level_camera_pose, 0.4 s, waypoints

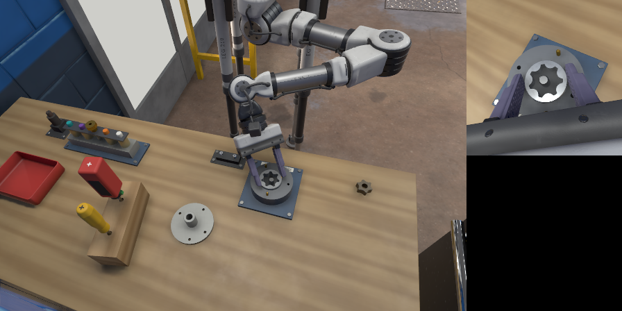R 32 624 387, 25 71 -66, -94 1 -35, 56. Base. Camera 681, -8 80 59, 100 10 0
R508656347525571434406501465056 B500500500

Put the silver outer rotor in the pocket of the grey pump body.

R508656347525571434406501465071
